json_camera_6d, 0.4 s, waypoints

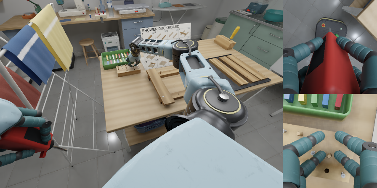R -69 -244 818, -21 21 95, 90 -35 28, 14, tips 19 -15 131, 19 15 131, -19 15 131, -19 -15 131. L -250 107 237, 0 62 78, 55 -66 52, 16, tips 20 16 129, 19 -17 129, -19 -16 130, -19 18 130. Base. Head -46 52. Camera 553, 0 -62 -78
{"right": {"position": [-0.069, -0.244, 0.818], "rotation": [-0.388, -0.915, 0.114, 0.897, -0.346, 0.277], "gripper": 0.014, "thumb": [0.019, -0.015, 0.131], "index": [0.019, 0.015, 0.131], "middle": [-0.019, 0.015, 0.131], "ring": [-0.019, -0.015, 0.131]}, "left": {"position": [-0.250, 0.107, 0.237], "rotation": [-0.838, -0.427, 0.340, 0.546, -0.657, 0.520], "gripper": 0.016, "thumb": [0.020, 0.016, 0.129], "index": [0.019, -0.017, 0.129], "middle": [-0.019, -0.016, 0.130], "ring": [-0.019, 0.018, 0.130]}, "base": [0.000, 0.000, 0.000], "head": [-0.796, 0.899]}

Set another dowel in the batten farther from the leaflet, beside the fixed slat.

{"right": {"position": [-0.070, -0.242, 0.818], "rotation": [-0.388, -0.915, 0.114, 0.897, -0.346, 0.276], "gripper": 0.004, "thumb": [0.019, -0.010, 0.131], "index": [0.019, 0.009, 0.131], "middle": [-0.019, 0.009, 0.131], "ring": [-0.019, -0.009, 0.131]}, "left": {"position": [-0.250, 0.106, 0.236], "rotation": [-0.838, -0.427, 0.340, 0.546, -0.657, 0.520], "gripper": 0.002, "thumb": [0.018, -0.015, 0.111], "index": [0.019, 0.027, 0.096], "middle": [-0.019, 0.029, 0.092], "ring": [-0.019, -0.027, 0.097]}, "base": [0.000, 0.000, 0.000], "head": [-0.796, 0.899]}
